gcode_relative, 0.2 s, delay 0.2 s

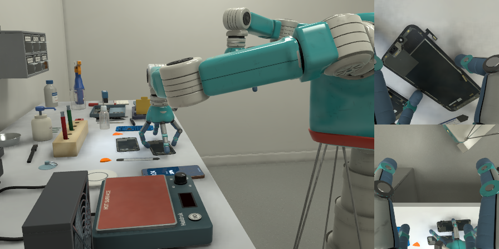R 418 9 175, 0 0 -100, 0 100 0, 126, tips 0 -73 123, 72 0 123, 0 72 123, -72 0 123. L 545 239 8, 0 0 -100, -63 -78 0, 65, tips 0 40 119, 96 0 109, 0 -38 119, -96 0 108. Camera -94 992 319, 56 -79 -24, -81 -58 0

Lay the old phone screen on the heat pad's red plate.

T2 G91 G1 X0.3 Y-0.2 Z-2.6 A0.0 B0.0 C0.0 S42.9
T2 M100 (thumb) 0.0 -0.8 -0.9
T2 M100 (middle) 0.0 1.4 -1.7
